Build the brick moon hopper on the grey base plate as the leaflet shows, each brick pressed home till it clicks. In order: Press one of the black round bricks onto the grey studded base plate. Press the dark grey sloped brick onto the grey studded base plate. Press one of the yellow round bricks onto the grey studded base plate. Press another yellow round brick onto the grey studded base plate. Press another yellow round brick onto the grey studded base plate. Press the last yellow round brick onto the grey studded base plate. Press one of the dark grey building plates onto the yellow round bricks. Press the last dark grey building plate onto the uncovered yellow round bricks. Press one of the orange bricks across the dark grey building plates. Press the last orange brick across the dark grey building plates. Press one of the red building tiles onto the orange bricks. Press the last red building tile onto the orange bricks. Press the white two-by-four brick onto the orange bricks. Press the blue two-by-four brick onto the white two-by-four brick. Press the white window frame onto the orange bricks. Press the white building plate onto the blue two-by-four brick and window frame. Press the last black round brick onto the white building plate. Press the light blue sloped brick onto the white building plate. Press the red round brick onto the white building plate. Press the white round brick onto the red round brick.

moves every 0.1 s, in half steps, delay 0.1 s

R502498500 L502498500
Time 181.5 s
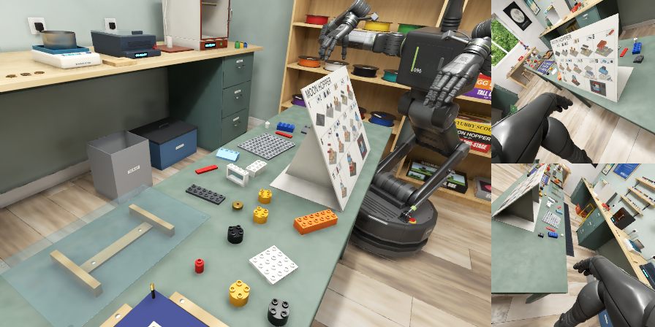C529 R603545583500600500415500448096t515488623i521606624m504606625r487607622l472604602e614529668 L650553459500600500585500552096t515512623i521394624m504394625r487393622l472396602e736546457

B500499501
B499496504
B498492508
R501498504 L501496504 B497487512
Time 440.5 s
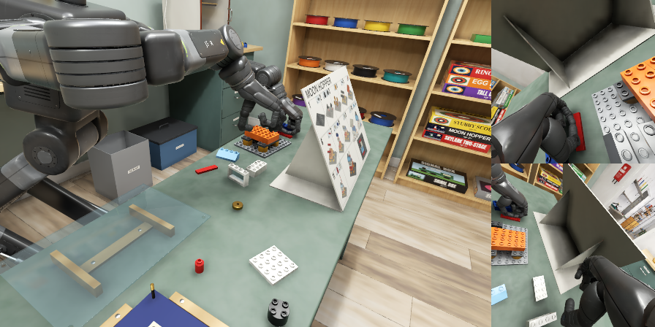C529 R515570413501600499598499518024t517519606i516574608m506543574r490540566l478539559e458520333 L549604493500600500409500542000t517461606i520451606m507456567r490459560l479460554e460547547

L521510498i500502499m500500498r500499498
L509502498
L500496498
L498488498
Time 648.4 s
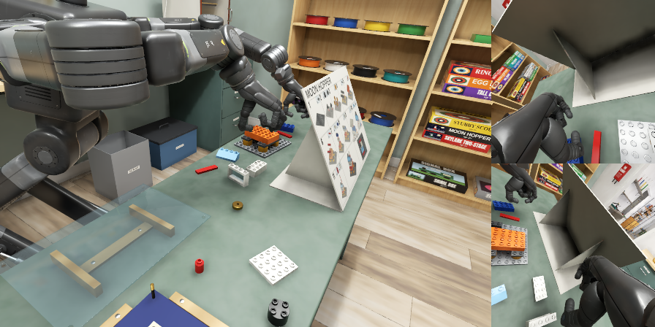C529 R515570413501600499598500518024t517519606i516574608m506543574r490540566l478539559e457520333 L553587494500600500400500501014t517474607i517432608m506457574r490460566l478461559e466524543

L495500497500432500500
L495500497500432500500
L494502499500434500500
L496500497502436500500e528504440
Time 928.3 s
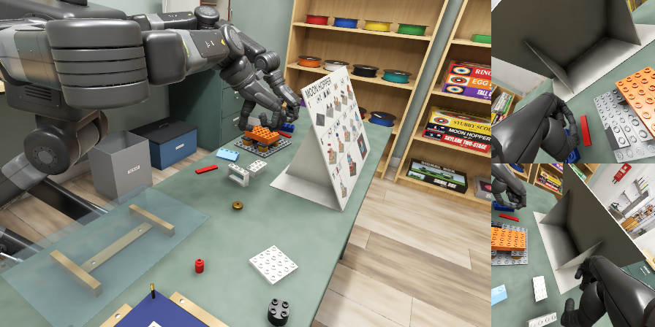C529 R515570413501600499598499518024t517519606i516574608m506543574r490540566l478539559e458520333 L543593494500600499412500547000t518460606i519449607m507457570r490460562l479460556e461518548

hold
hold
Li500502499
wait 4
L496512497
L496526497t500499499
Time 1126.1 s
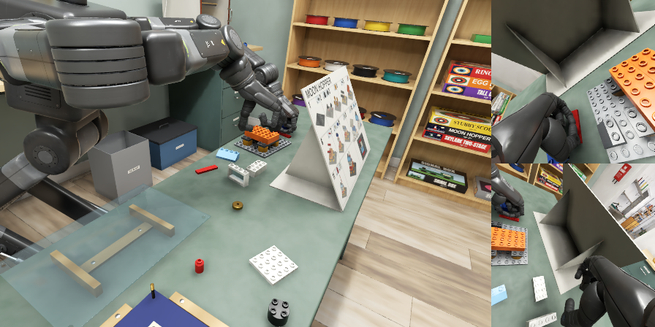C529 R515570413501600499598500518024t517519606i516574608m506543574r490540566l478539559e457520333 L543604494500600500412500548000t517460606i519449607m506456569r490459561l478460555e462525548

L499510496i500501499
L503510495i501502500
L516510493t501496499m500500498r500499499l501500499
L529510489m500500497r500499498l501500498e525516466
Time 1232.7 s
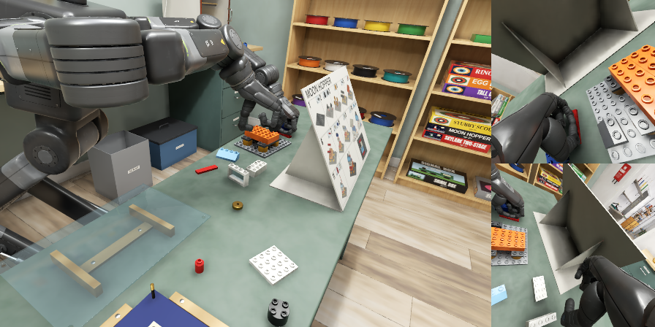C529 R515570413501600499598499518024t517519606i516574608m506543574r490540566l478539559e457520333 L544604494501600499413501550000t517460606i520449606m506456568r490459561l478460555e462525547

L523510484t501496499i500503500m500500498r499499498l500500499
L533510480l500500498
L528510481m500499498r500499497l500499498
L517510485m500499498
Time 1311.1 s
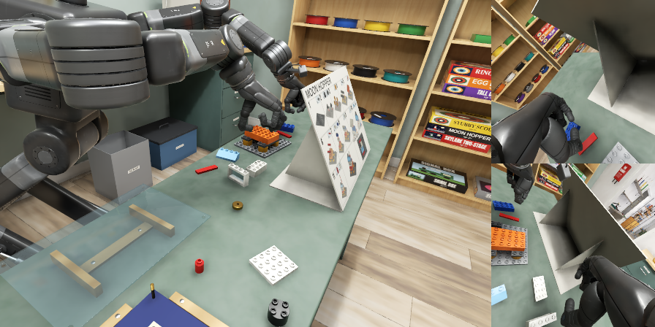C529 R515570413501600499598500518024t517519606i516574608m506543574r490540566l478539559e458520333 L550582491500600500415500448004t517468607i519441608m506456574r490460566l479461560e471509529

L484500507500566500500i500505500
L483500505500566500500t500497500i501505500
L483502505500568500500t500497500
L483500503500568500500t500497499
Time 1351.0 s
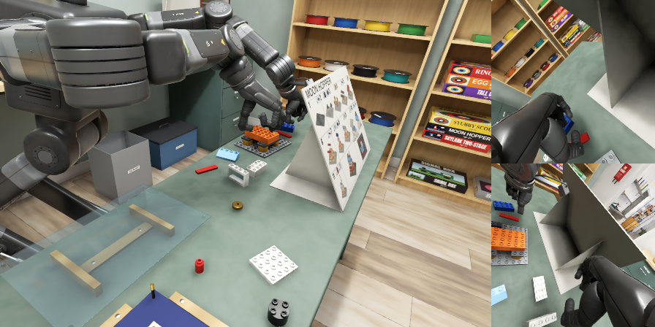C529 R515570413501600499598500518024t517519606i516574608m506543574r490540566l478539559e458520333 L551591490500600500430500429014t518473607i518432607m506456574r490459566l478461559e475514520

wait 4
L496492499t500495500i500505500e503502495
L496482499500502500500
L496464499500510500500i500505500
L494452501500520500500i501505500
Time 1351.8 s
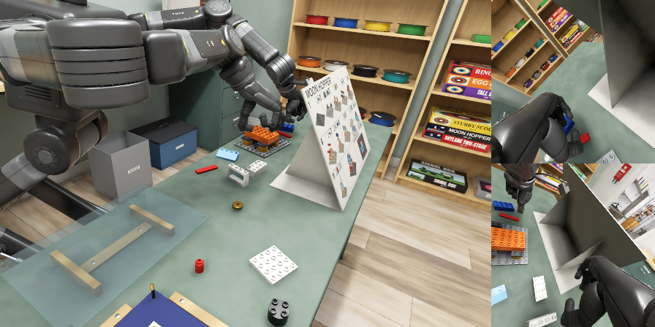C529 R515570413501600499598500518024t517519606i516574608m506543574r490540566l478539559e458520333 L551590490500600500429500429009t518470607i518436608m506456574r490459566l478461559e475512520

L489454502500536500500t500499500i501505500
L485468503500550500500t500499500i501505500e475484552
L485484505500562500500t500497500i500505500
L485496505500566500500t500497500i500505500
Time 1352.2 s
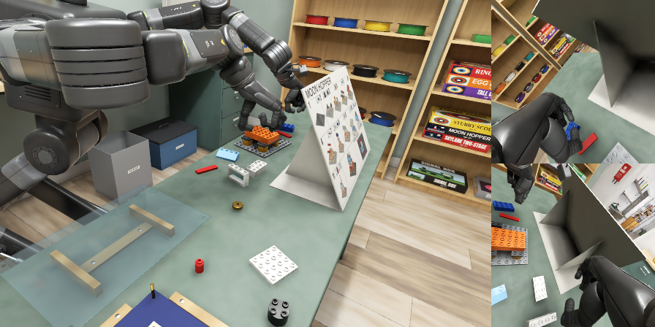C529 R515570413501600499598500518024t517519606i516574608m506543574r490540566l478539559e458520333 L550581491500600500415500447004t518468607i519441608m506457574r490459566l478461559e471507527

L485500505500566500500t500496500i500505500
L483502505500568500500i501505500e473516554
L483500505500568500500t500497500
L483500505500568500500t500497499
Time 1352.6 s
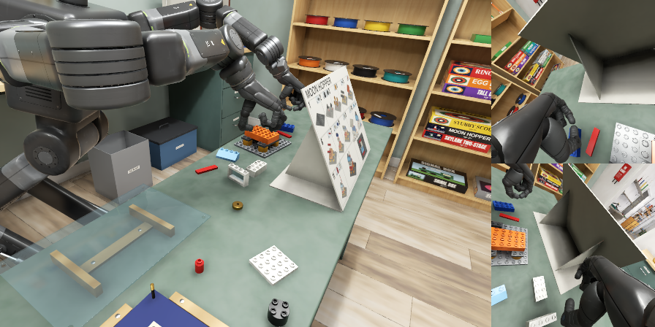C529 R515570413501600499598500518024t517519606i516574608m506543574r490540566l478539559e458520333 L547581492500600500400500491000t518464607i519447608m506457574r490459566l478461559e465508539

L483502505500566500500t500496499
L485504505500562500500t500495500
L487514504498548498500
L488528500500532500500t500499499i500503499m500500499
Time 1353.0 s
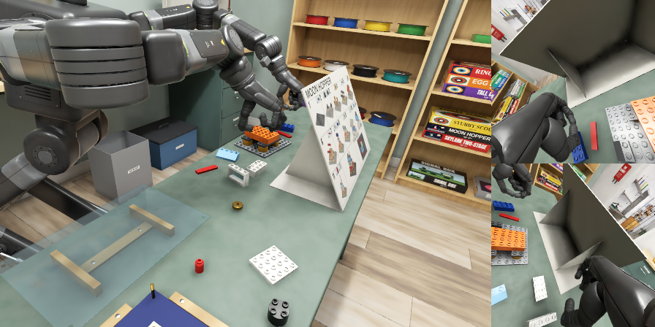C529 R515570413501600499598500518024t517519606i516574608m506543574r490540566l478539559e457520333 L545581494500600500407500536000t517460607i519448608m506456574r490459566l478461559e460512548

L492548498500518500500t500498498i500504498m500500497r500500498l501500498
L495558497r500500497e514538493
L495552497500502500500m500500497r500500497l501500497e512526490
L495530497m500500497r500500497e510520492
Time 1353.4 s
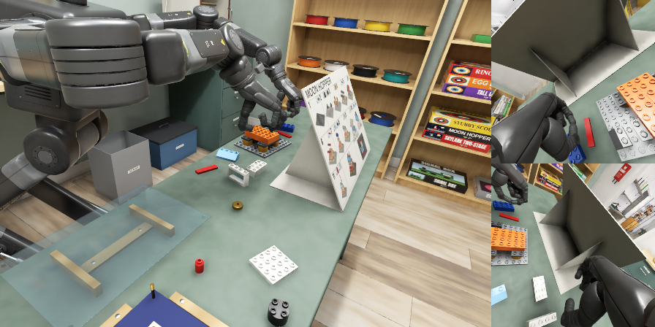C529 R515570413501600499598500518024t517519606i516574608m506543574r490540566l478539559e457520333 L544589494500600500413500550000t517460607i519449608m506456572r490459564l479461558e460518549

L495512497l500499498
Lm500500498r500499498
hold
hold
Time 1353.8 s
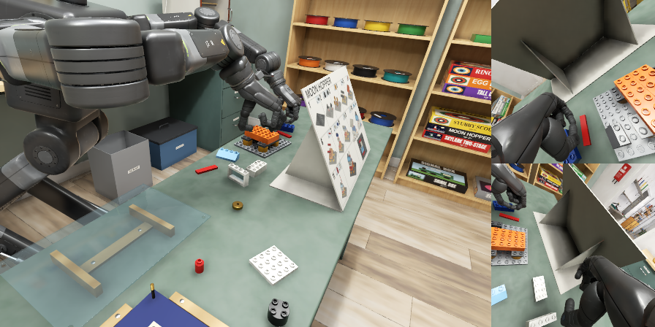C529 R515570413501600499598499518024t517519606i516574608m506543574r490540566l478539559e457520333 L544593494500600500413500550000t517460607i519449608m506456569r490459561l479460555e461519549

Lt501498498i501502498
hold
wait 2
L496514497t500499499
L496530497i500501499
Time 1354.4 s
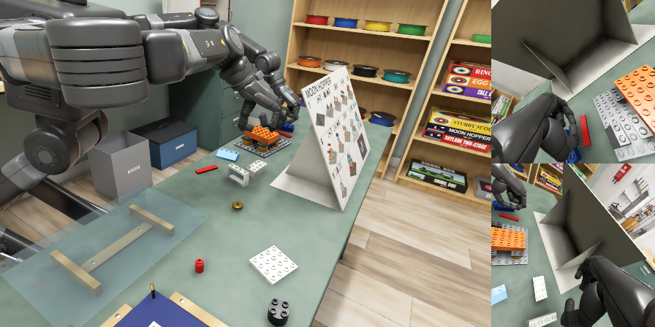C529 R515570413501600499598500518024t517519606i516574608m506543574r490540566l478539559e457520333 L544593494500600500413500550000t518460606i520449608m506456568r490459561l479460555e461519549

L496542497
L496542497
L495536497
L495528497
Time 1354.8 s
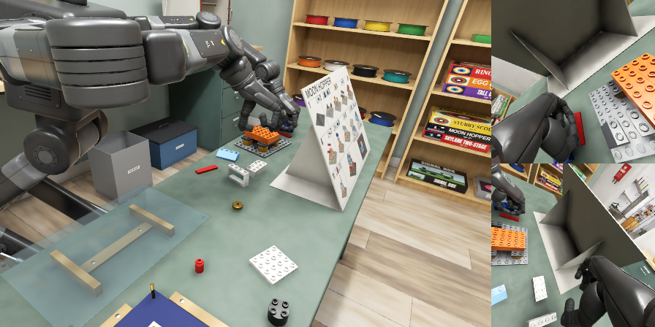C529 R515570413501600499598500518024t517519606i516574608m506543574r490540566l478539559e457520333 L544601494500600500413500550000t518461606i520449607m506456568r490459561l479460555e462523548

L495522497
L496518497
L501512494
L508510491t500497499i500502500
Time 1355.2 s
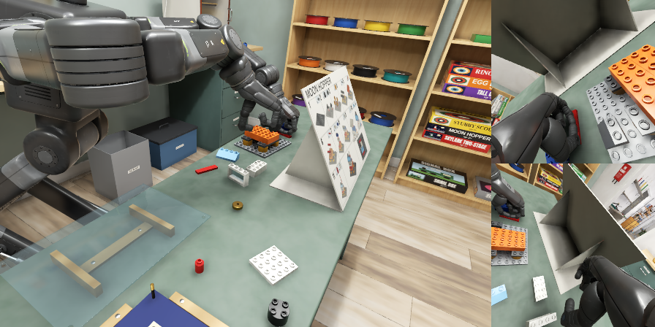C529 R515570413501600499598499518024t517519606i516574608m506543574r490540566l478539559e457520333 L544604494500600499413501550000t517461605i520450606m506456568r490459561l479460555e463525547

L522510484t500496499i500502500m500500498r500500498l500500499
L533510480r500499498l500499498e528522461
L530510481t501495499i500503500m500499498r500499498
L519510487m500499498r499499498l500499498
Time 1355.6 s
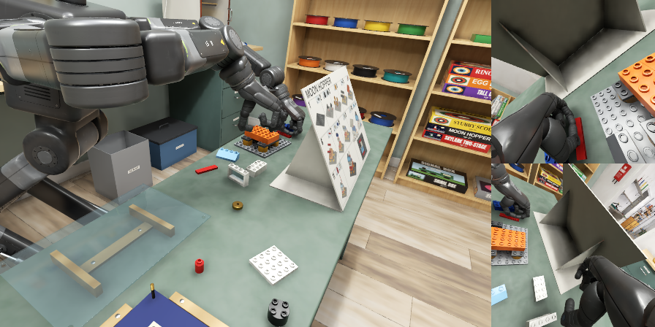C529 R515570413501600499598500518024t517519606i516574608m506543574r490540566l478539559e458520333 L550604491500600499413501550000t517461605i520450606m506456567r490458559l478459554e466527543

L505510493
L497506495
L495498497
L495484497
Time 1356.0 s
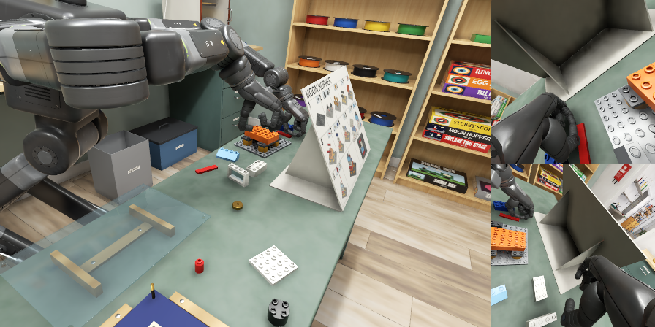C529 R515570413501600499598499518024t517519606i516574608m506543574r490540566l478539559e458520333 L552604490500600499413500550000t517461606i519450607m506455565r490458558l478459552e468528540

L495468497t501500500i500498500m500500502r500501502l501500501
L495456497t500507500i499489500m500501505r501502503l501501504
L495470497t500512501i498484500m500503506r500502507l501502506
L495488497t499512500i498486500m500501506l500501503
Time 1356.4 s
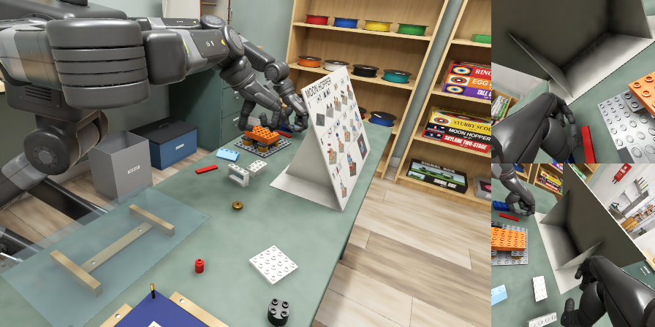C529 R515570413501600499598499518024t517519606i516574608m506543574r490540566l478539559e458520333 L552598490500600500413500550000t518464606i519443607m506456568r490459560l479459555e467525541

Lt500507500m500500505r500500504l500500502
Lm500499503r500500502l500500502
Lt500501500l500501502
L495496497r500500501
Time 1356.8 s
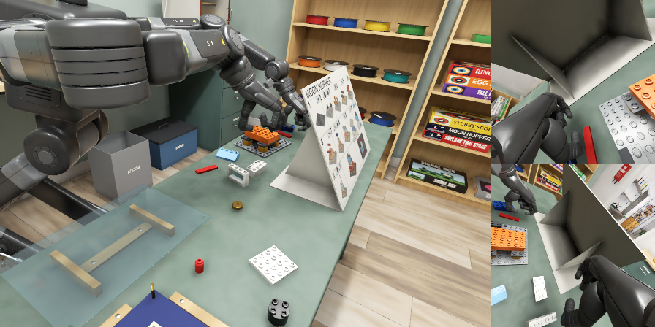C529 R515570413501600499598500518024t517519606i516574608m506543574r490540566l478539559e458520333 L552598490500600500413500550013t517473606i517433607m506457574r490460565l479460558e467524541

L495488497
L496474497500494500500
L496456497500486500500e501476494
L495450497500472500500
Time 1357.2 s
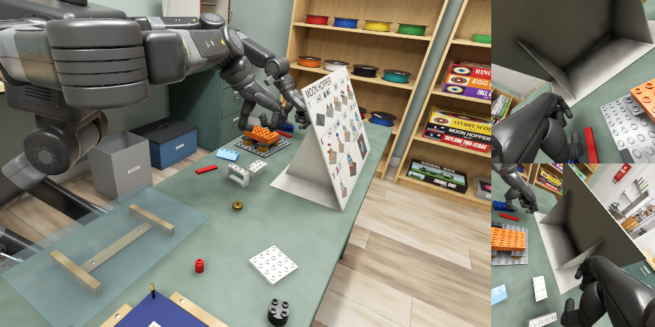C529 R515570413501600499598500518024t517519606i516574608m506543574r490540566l478539559e458520333 L552595490500600499412500548014t517474606i517433607m506457574r490460566l478461559e466523541

L493460496502456500500
L493478496502442500500
L496490497500436500500e513492476
L496498497500434500500e518504471
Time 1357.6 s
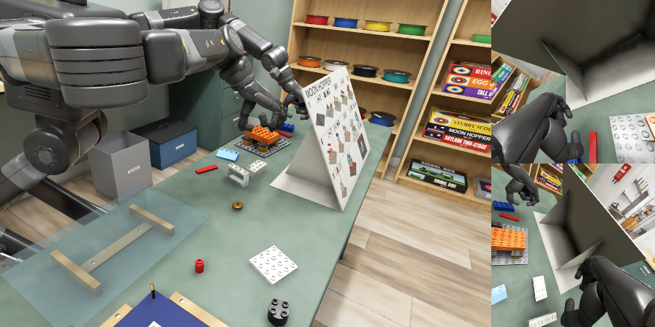C529 R515570413501600499598499518024t517519606i516574608m506543574r490540566l478539559e457520333 L552587490500600500402500518014t517474606i517433607m506457574r490460566l478461559e466513539

L495502497500432500500
L495500497500432500500
L495500497500432500500
L495500497500432500500
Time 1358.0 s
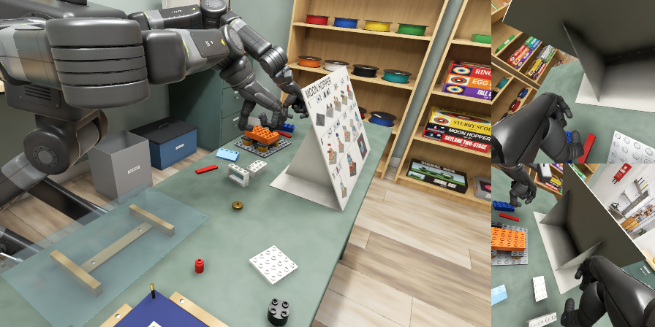C529 R515570413501600499598500518024t517519606i516574608m506543574r490540566l478539559e457520333 L552587491500600500404500471014t517474606i517433607m506457574r490460566l478461559e469511533

L495502497502436500500e525512444
L495502497502444500500
L496504499502458500500
L496510499500474500500
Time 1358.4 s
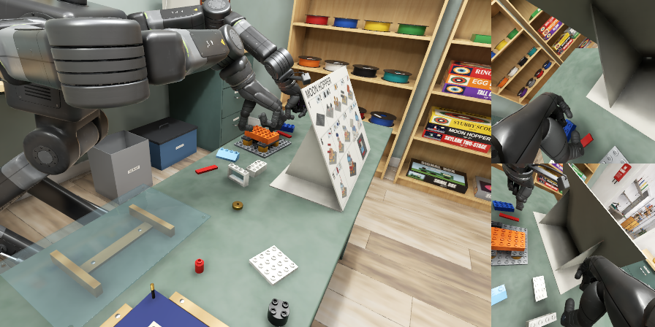C529 R515570413501600499598499518024t517519606i516574608m506543574r490540566l478539559e457520333 L551587490500600500424500435014t517474606i517433607m506457574r490460566l478461559e473512523

L496516499
L496520497
L498516498500500500500
L498510500
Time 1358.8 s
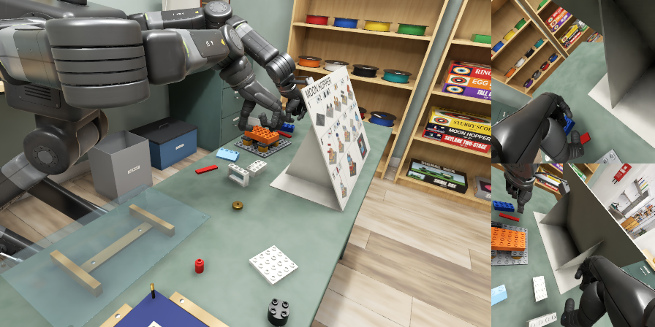C529 R515570413501600499598500518024t517519606i516574608m506543574r490540566l478539559e458520333 L551590490500600500429500429014t517474606i517433607m506457574r490460566l478461559e475514520

L496504499
hold
hold
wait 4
L496492497t500495500i500505500
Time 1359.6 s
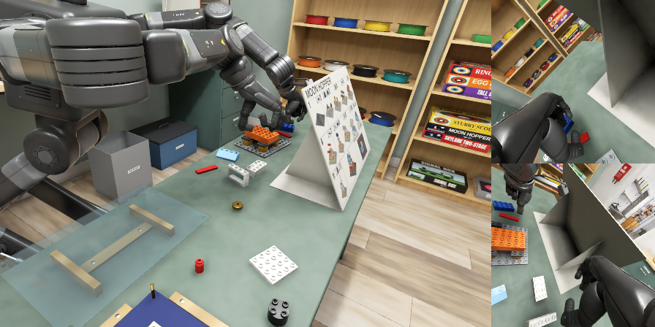C529 R515570413501600499598500518024t517519606i516574608m506543574r490540566l478539559e457520333 L551591490500600500429500429014t517474606i517433607m506457574r490460566l478461559e475515520

L496482497500502500500e501494496
L496464499500510500500
L494452499500520500500i500505500
L489454502500536500500t500499500
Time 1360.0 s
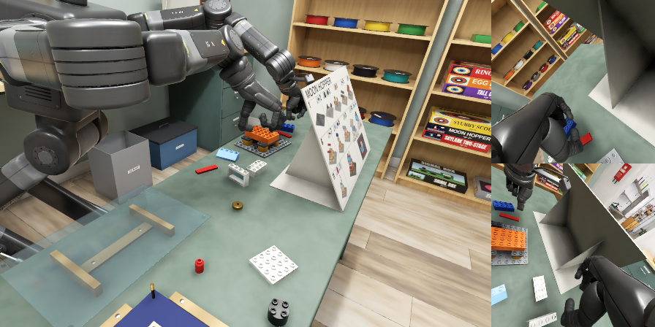C529 R515570413501600499598500518024t517519606i516574608m506543574r490540566l478539559e458520333 L551586491500600500427500432007t517469606i518437608m506457574r490460566l478461559e474512521

L485468503500550500500t500498500i500505500
L485486505500560500500t500497500i500505500e474500560
L485494503500566500500t500497500i500505500e472508562
L485500505500568500500t500497500i500505500e472512558
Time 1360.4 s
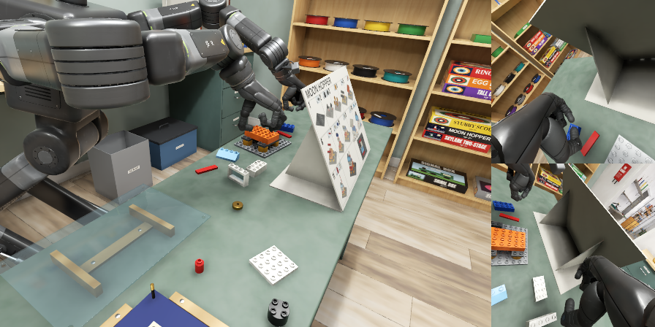C529 R515570413501600499598499518024t517519606i516574608m506543574r490540566l478539559e458520333 L549581492500600500407500462001t517466606i518443608m506457574r490460566l478461559e469508531

L483500505500568498500t500497500i500505500e475518552
L483502505500568498500t500497500e473524552
L483502503500568500500t500497500e479530543
L485502505500564502500t500497500i500501499e480532537
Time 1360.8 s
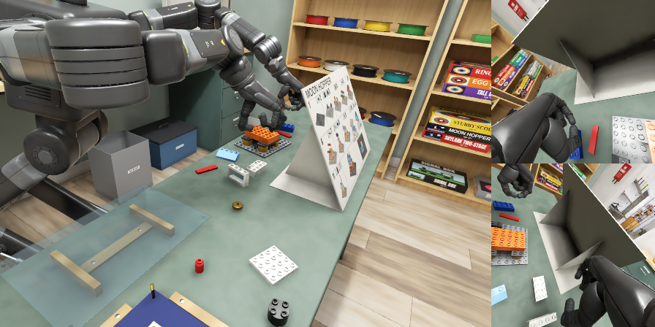C529 R515570413501600499598500518024t517519606i516574608m506543574r490540566l478539559e458520333 L546581493500600500400500509000t517463607i519448608m506457574r490460566l478461559e463509542

L485500503498560500500t500496500e491534525
L487514504498548500500t500495500
L490530500500534500500t500499499i500502499
L492548498502518500500t501499498i501504498m500500498r500499498l501500499
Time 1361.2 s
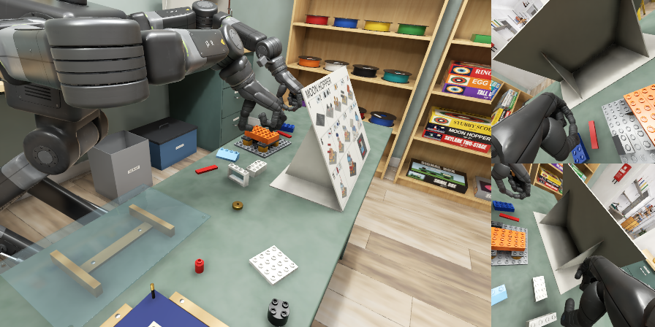C529 R515570413501600499598499518024t517519606i516574608m506543574r490540566l478539559e457520333 L544582494500600499411500545000t517459607i519447608m506457574r490460566l478461559e459514549

L493558496t501499498m500500497r500500497l501499498
L495548497m500500497r500500497l501500497
L495532497500500500500m500500497r500500497l500500498
L496514497i500502499m500500497l500500498
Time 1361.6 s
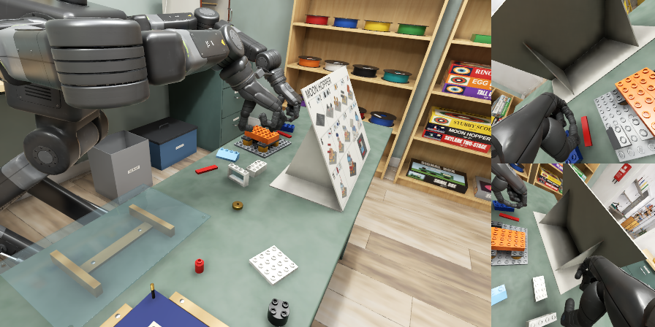C529 R515570413501600499598500518024t517519606i516574608m506543574r490540566l478539559e457520333 L544592494500600500413500550000t518461606i520449607m506457571r490460563l479461557e461519549

Lr500499498
Ll500499499
L495500497
hold
Lt500498499
hold
hold
Li500501499
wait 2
L496514497
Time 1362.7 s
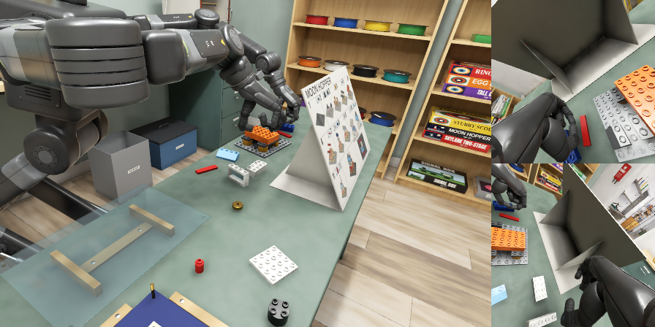C529 R515570413501600499598500518024t517519606i516574608m506543574r490540566l478539559e457520333 L544593494500600500413500550000t517461606i519449607m507457569r490459561l479460555e461520549

L496530499
L494542499e510528492
L495542497t500499499e510524490
L495536497e510524490
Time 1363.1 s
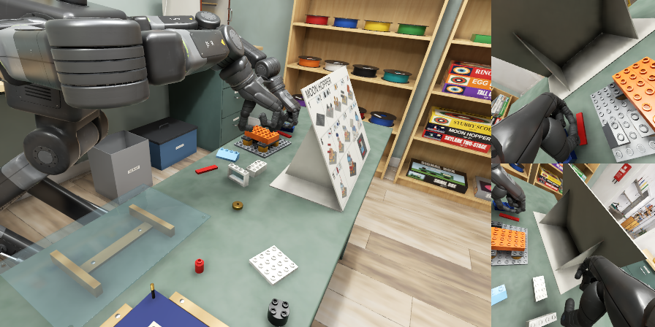C529 R515570413501600499598500518024t517519606i516574608m506543574r490540566l478539559e457520333 L544599494500600500413500550000t517460606i519449607m507457569r490459561l479460555e461523548

L496530497e508524491
L496522497
L497518495
L499512494
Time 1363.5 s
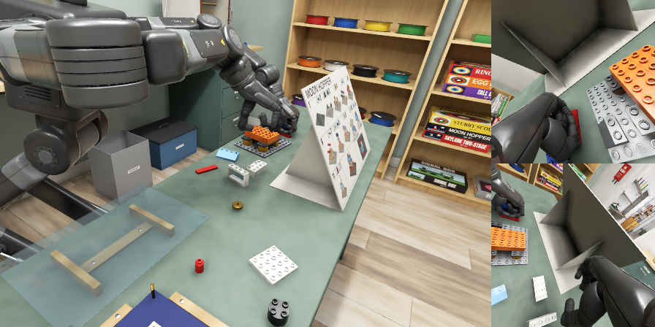C529 R515570413501600499598499518024t517519606i516574608m506543574r490540566l478539559e458520333 L544604494500600500413500550000t517461606i519450607m507457569r490459561l479460555e463525547

L508510491500502500500t500497499i500502500
L522510484t501496499m500499498r500499498l500500499
L533510478l500499498
L529510479t501495499i501502500m500500497r500499498
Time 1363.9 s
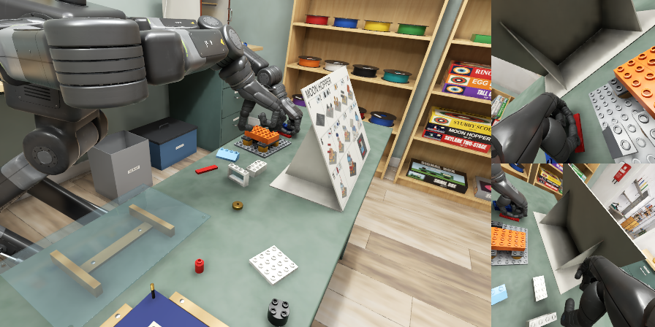C529 R515570413501600499598499518024t517519606i516574608m506543574r490540566l478539559e458520333 L548604492500600499414501550000t517461605i520450606m507456567r490458560l478460554e464527545

L519510485i500502500m500500498r500499498
Ll500500499
L496506497
L493496496
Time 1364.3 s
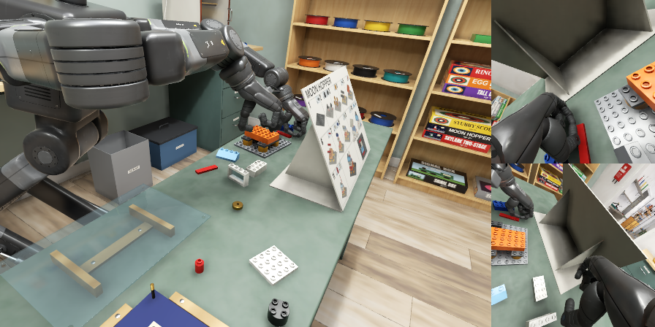C529 R515570413501600499598500518024t517519606i516574608m506543574r490540566l478539559e458520333 L552604490500600499414501550000t517461605i519450607m507456565r490457558l478459553e467529540

L495484497t501496499
L495468497t501500500i500498500m500500502r500501501l501500501
L496456497t500507500i499489500m500500504r499500503l501502503e500486498
L494468499t500512501i498484500m500500504r500501505l501502506
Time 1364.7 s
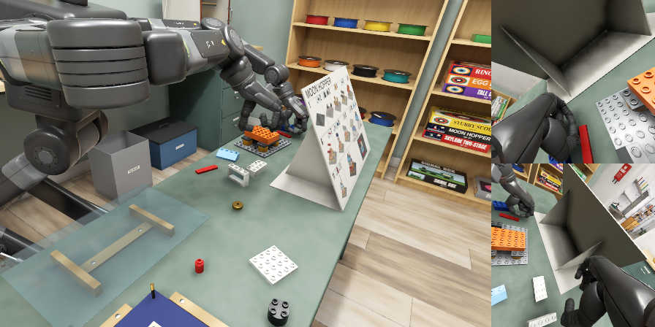C529 R515570413501600499598500518024t517519606i516574608m506543574r490540566l478539559e458520333 L552601490500600499414500550000t518461606i519448608m507456566r490458558l478459553e467527541

Lt499512500i498486500
Lt500508500m500500506l500500504
Lt500503500r500500502l500500502
hold
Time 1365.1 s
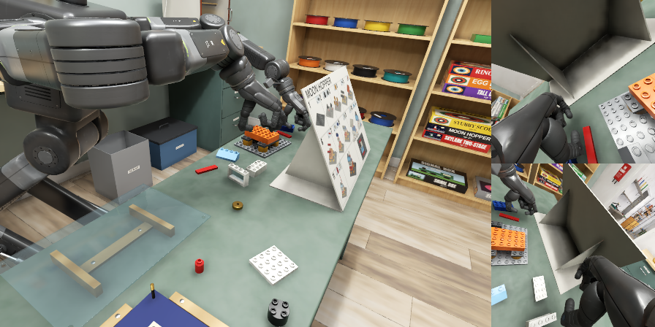C529 R515570413501600499598500518024t517519606i516574608m506543574r490540566l478539559e457520333 L552598490500600499414500550014t517473606i517433607m507456572r490459563l479461559e467524541

L495496497r500500502
L495488495r500501501
L496474497500494500500r500501501
L496456497500486500500r500501501
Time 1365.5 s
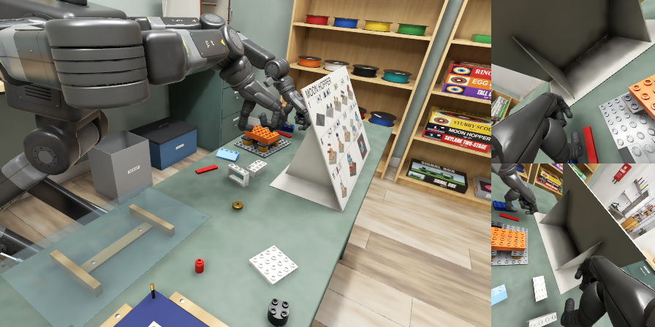C529 R515570413501600499598500518024t517519606i516574608m506543574r490540566l478539559e457520333 L552596490500600499414500550014t517474607i517432607m507456574r490459565l479461560e466524541

L495452497502472498500
L493460496502456500500
L495476495500442500500
L496490497500436500500
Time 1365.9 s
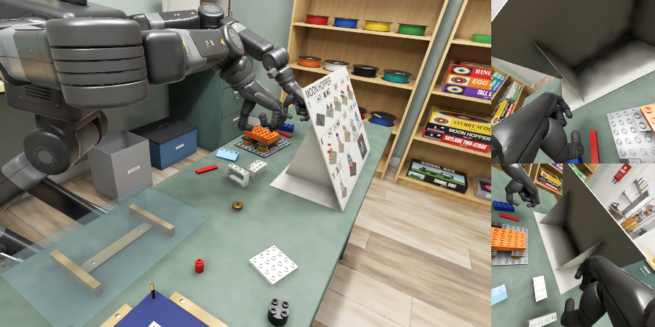C529 R515570413501600499598499518024t517519606i516574608m506543574r490540566l478539559e457520333 L552588491500600500404500529014t517474607i517432607m507456574r490460566l479461560e466516541

L495500497500434500500
L494500499500432500500e521506465
L495500497500432500500
L495500497500432500500
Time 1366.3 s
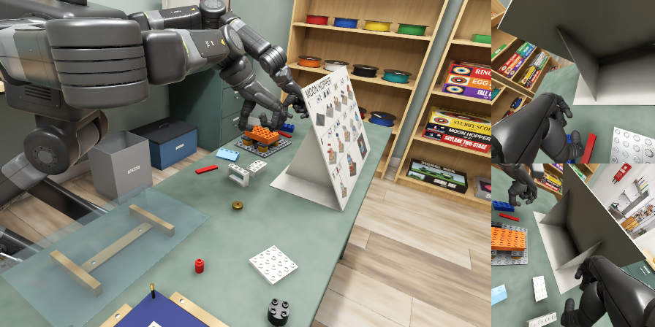C529 R515570413501600499598500518024t517519606i516574608m506543574r490540566l478539559e457520333 L552587491500600500401500483014t517474607i517432607m507456574r490460566l479461560e468512536

L495502497500432500500
L495502497502436500500e525510444
L495502497502446500500
L496502497500458500500
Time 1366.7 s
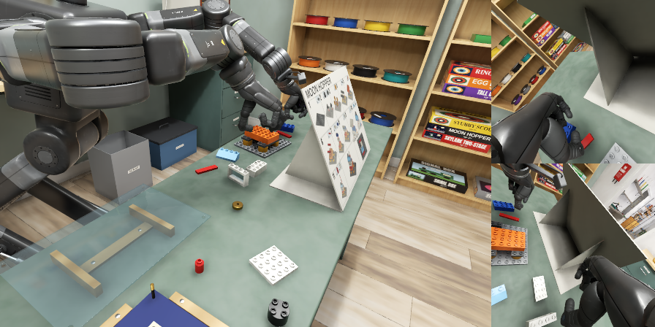C529 R515570413501600499598500518024t517519606i516574608m506543574r490540566l478539559e458520333 L551587490500600500419500441014t517474607i517432607m507456574r490460566l479461560e472512526

L496508499500474500500
L496518499
L496520497
L498518498500500500500
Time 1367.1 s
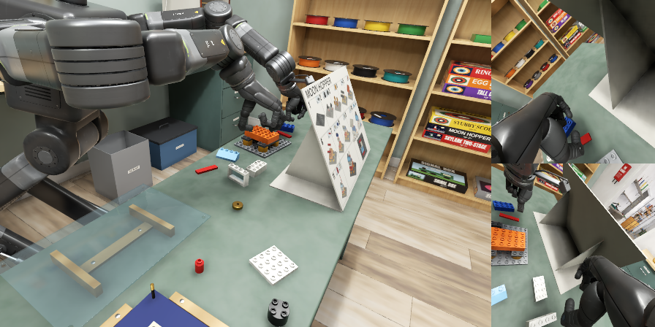C529 R515570413501600499598499518024t517519606i516574608m506543574r490540566l478539559e458520333 L551589490500600500429500429014t517474607i517432607m507456574r490460566l479461560e475514521

L498510498
hold
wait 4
L496492499t500495500i500505501
L496482499500502500500
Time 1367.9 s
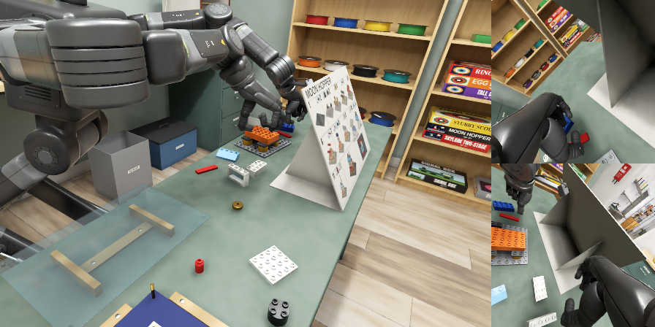C529 R515570413501600499598500518024t517519606i516574608m506543574r490540566l478539559e458520333 L551591490500600500429500429014t517474607i517432607m507456574r490460566l479461560e475515521

L494464499500508500500i501505500e495484507
L492454498500520500500i501506500
L489456502500536500500t500499500i501506500
L487470506500550500500t500498500i500505500
